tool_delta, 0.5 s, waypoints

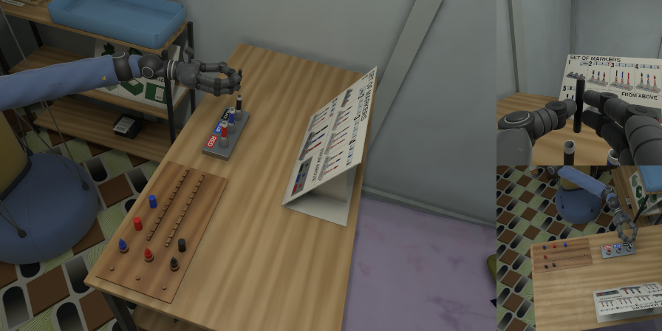R 16 697 949, 99 2 -11, -11 1 -99, 6, tips 0 -15 176, 15 14 178, -15 13 178. Base. Camera 886, 6 76 65, 100 -8 0

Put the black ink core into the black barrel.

R479487503501503498494t500506498i500495498m500495499 B499500500
